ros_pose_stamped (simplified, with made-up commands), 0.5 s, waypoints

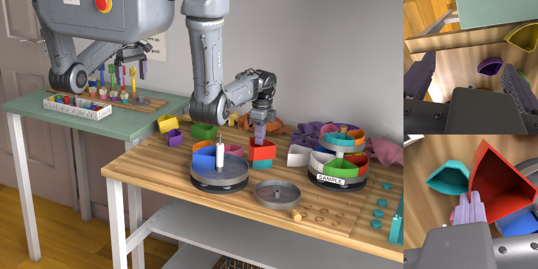R 443 -251 121, 0 0 -100, -100 -2 0, 2. L 439 266 257, 0 0 -100, 95 -32 0, 94. Base. Camera -1008 -799 830, 81 43 -41, 47 -88 1
right_pose: {position: {x: 0.4434, y: -0.2511, z: 0.1210}, orientation: {x: -0.712, y: 0.702, z: 0.000, w: 0.002}}
right_gripper: {position: 0.0024}
left_pose: {position: {x: 0.4390, y: 0.2658, z: 0.2574}, orientation: {x: -0.812, y: -0.584, z: 0.002, w: 0.001}}
left_gripper: {position: 0.0940}
base: {forward: 0.0000, left: 0.0000, turn_left: 0.000}

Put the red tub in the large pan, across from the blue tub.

right_pose: {position: {x: 0.3995, y: -0.2637, z: 0.1217}, orientation: {x: -0.472, y: 0.882, z: -0.002, w: 0.001}}
right_gripper: {position: 0.0005}
left_pose: {position: {x: 0.4391, y: 0.2658, z: 0.2574}, orientation: {x: -0.812, y: -0.584, z: 0.002, w: 0.001}}
base: {forward: -0.0001, left: 0.0001, turn_left: 0.000}
